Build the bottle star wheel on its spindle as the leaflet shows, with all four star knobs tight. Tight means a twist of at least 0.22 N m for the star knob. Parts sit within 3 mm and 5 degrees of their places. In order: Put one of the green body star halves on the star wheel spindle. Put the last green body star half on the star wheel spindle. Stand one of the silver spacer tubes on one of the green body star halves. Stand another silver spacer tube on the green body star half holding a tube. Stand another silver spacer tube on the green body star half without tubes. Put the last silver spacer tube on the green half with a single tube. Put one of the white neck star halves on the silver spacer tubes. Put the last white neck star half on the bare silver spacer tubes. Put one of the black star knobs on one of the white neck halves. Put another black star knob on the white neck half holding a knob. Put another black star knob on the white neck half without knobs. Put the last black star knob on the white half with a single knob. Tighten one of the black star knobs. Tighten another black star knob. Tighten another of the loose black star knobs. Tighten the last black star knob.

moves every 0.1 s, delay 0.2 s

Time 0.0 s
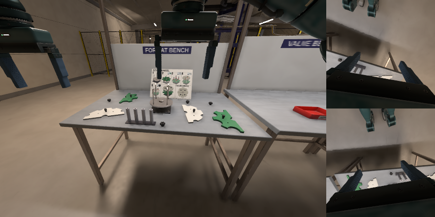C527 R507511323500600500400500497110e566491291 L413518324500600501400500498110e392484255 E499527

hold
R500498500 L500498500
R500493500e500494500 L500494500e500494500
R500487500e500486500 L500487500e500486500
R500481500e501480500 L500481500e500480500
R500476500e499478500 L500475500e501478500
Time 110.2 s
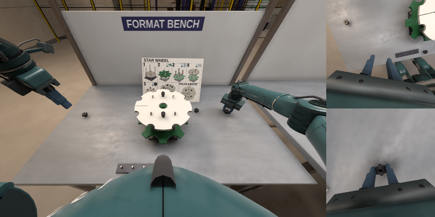C545 R599630379513598516573502432028e596553299 L412559316506599513591500458034e363524254 E500545

R489461499500499500500
R478455497
R468449496499498500500
R461446495499497500500e503472501
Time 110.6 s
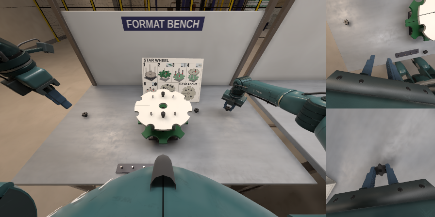C545 R597621379513598516573502432028e599548297 L412559316506599513591500459034e363524254 E500545

R458446494499497500500e500472502
R457446494500497500500
R456446494500497500500
R454448494499496500500
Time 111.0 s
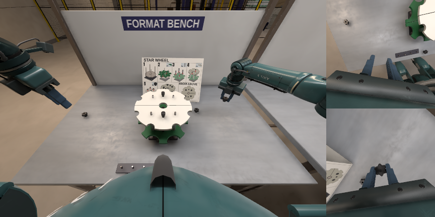C545 R583598377513598517576501435028e601537297 L412558316506599513591500459034e363523254 E500545

R450452494499496500500
R445457493499497501500
R442466492500497500500
R437475491500496500500
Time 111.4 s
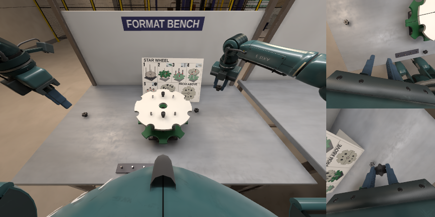C545 R564577374512598517579501439028e596528300 L412559316506599513591500459034e363523254 E500545

R433487491500496500500
R433496491500497500500
R432500490500497500500e458495515
R432500490500497500500e454494513
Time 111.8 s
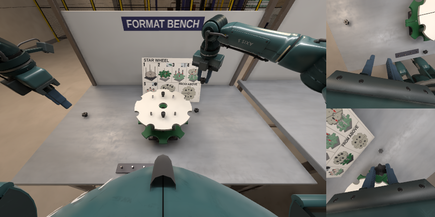C545 R538566370512598518582501443028e584522306 L412559316506599513591500459034e363523254 E500545

R431499490500497501500
R431499490500497501500
R432499491500497500500
R436501491500497500500
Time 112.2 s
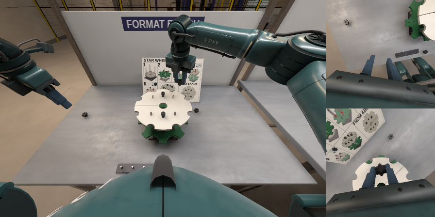C545 R510566365511598518584500446028e565520312 L412559316506599513591500459034e363524254 E500545

R451508493501498500500
R468517495501498501500 L500500500
R485523498
R495523499
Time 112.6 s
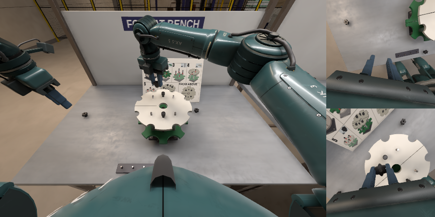C545 R484567361511598518586500450028e543521312 L412559316506599513591500459034e363524254 E500545

R500516500500500500500
hold
R500501500
hold
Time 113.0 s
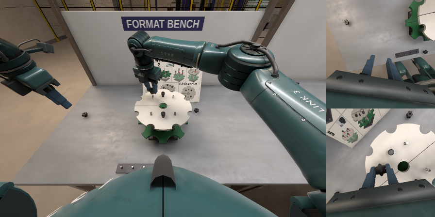C545 R480576360510598518587500450028e540525313 L412559316506599513591500458034e363524253 E500545

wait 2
R500500500
R500502500
R500504500
R501506500500500501500
R501506500
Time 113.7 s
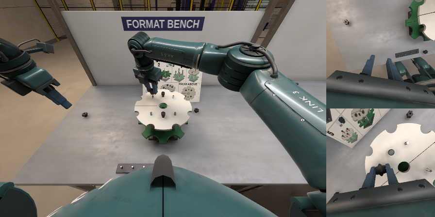C545 R480576360510598518587501450028e540525313 L412559316506599513591500459034e363524254 E500545

R501506500
R500506500
R499506500
R500505500
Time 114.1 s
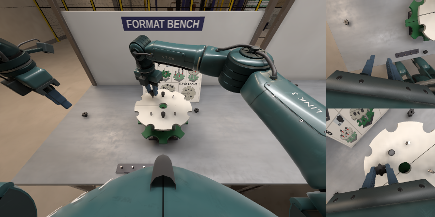C545 R480579360509598518587501450028e541527313 L412559316506599513591500459034e363524254 E500545

R500505500
R500505500
R500504500
hold
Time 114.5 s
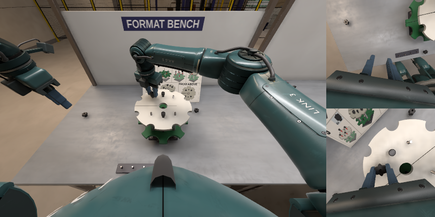C545 R480581360509598518587501450028e541528313 L412559316506599513591500459034e363524254 E500545

hold
R500501500500500500515
hold
hold
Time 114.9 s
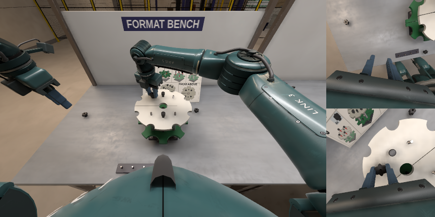C545 R480582360509598518587501450028e541528313 L412559316506599513591500458034e363524254 E500545

hold
hold
hold
R500488500 L510506497500503500514
R502477499 L521513493500506500500
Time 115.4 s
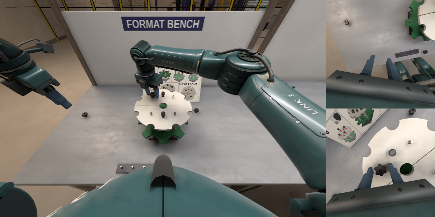C545 R480582360509598518587501450043e541528313 L412559316506599513591500459034e363524254 E500545

R512470495500497500500 L534521489501510500500
R525472489499493500500 L543526486501512500500e505493514
R541478482499488501500 L550530483501515499500e509489520
R552487477498485501500 L553530482501515499500
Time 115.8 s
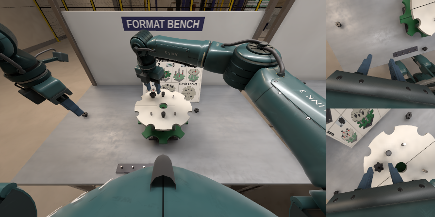C545 R484573359509598518588501453043e544524313 L423565313507599513586500449048e364523256 E500545

R559492474498483500500 L554532481501516499500
R559493473498483500500 L554533482501516499500
R559492473498483500500 L555533482500516498500
R559492473498483500500 L555532481500516498500e538495551
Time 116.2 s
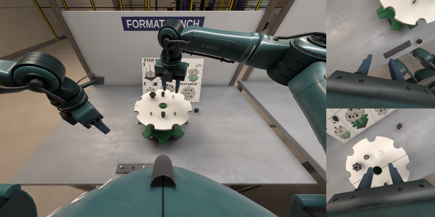C545 R505567350504598519596501473043e568521311 L444578306510599512573501432048e369519267 E500545

R559492473498483499500 L555533481501516498500e547499553
R559492472498483500500 L555533481501516498500e553505552
R560492473497482500500 L555533481501516498500e558512549
R560493473497482499500 L554532482501515498500e562518542
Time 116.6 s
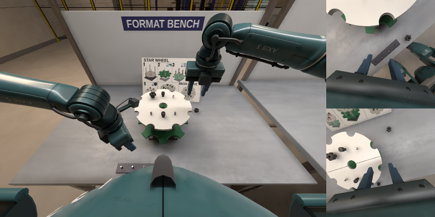C545 R529564339500598518600501497043e595522300 L467592299514598510556500417048e384517289 E500545

R559492473498483499500 L554532482501515498500e564523535
R558492473498483500500 L554532483500515498500e563525528
R557492474498484500500 L549531484500515499500
R552494476499485499500 L541529487501512499500
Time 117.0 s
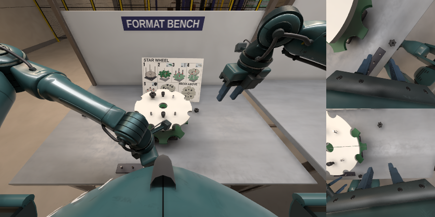C545 R554560328496599515598500522043e615525281 L489605291518598507536500407048e409523307 E500545

R542497480499488499500 L528527491501508499500
R529500486499491499500 L514522496
R515501494 L504514500500501499500
R504501499499499500500 L501506501
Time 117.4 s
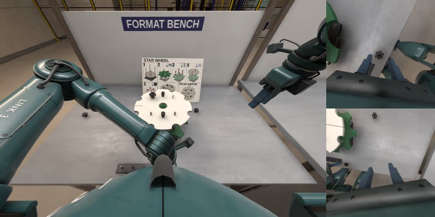C545 R574558319494599513591500540043e625529261 L504617286520598504521500402048e430534313 E500545

R500500500
hold
R500500500
hold
hold
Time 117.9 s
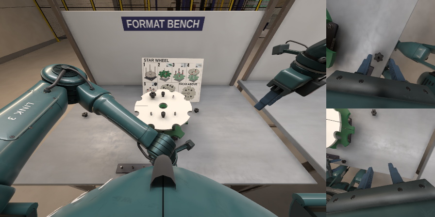C545 R576559318494599512590500543043e627530258 L504620286520598504521500402048e431537313 E500545

L499507501
L499514502501500501500
L499519502
L499519502
L499518500
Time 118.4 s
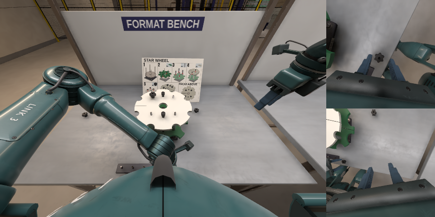C545 R576559318494599512590500543043e627530258 L504623286520598505521500402048e431539313 E500545

L500515500e503507500
L500509500
hold
hold
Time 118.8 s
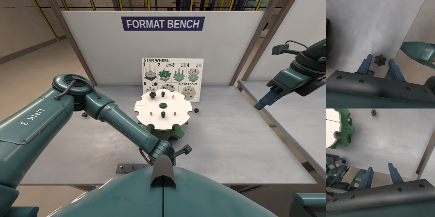C545 R576559318494599512590500543043e627530258 L504630287520598505521501402048e432543313 E500545

hold
L500500500500499500460
L500500500500499500460
L500500500500500500460
L500500500500500500467
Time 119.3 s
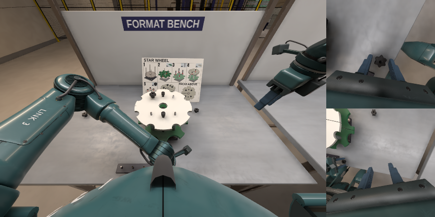C545 R576559318494599512590500543043e627530258 L504631287520598505521501402042e433543313 E500545

hold
hold
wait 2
L500489500
L500476502
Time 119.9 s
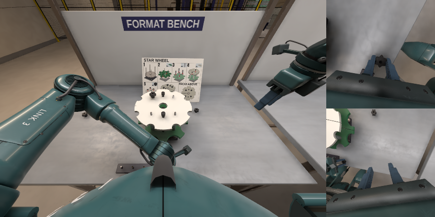C545 R576559318494599512590500543043e627530258 L504631287519598505522501402028e433544313 E500545

L501463507500501500500
L501455513500502500500
L501447519500503500500
L501444524500503500500e484459494
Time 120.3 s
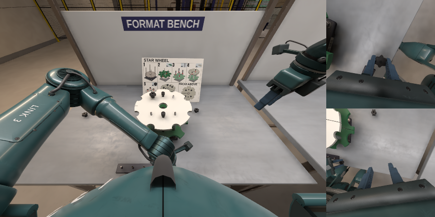C545 R576559318494599512590500543043e627530258 L504622288520598505521501402028e431538313 E500545

L502441528500503500500
L503441529500504500500
L502444529500504500500
L502445532500504500500
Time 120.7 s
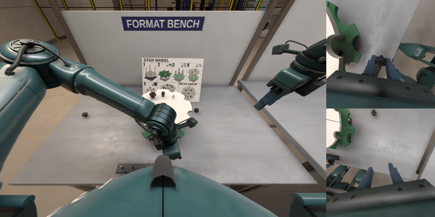C545 R576559318494599512590500543043e627530258 L504599297520598505517501402028e424521311 E500545

L502448537500504500500
L503453544500504500500
L503469552500503500500
L503484559500503500500
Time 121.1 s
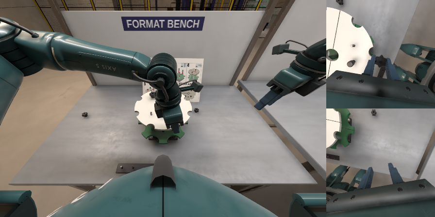C545 R576559318494599512590500543043e627530258 L505576311520598503511501401028e420513308 E500545

L503495564500504500500
L503500565501504500500e522509506
L503502563501503500500
L503503558502503500500
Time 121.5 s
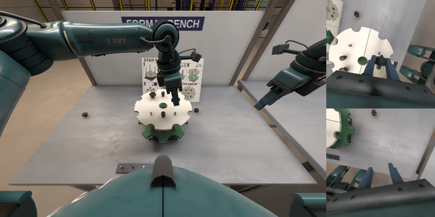C545 R576559318494599512590500543043e627530258 L506566334520598501506499400028e424514309 E500545

L502511542
L501520526501501500500
L500525512
L500524505
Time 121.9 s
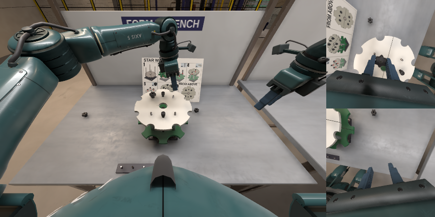C545 R576559318494599512590500543043e627530258 L507568356521598500502500400028e436519312 E500545

L500516501501500500500
L500507500
hold
hold
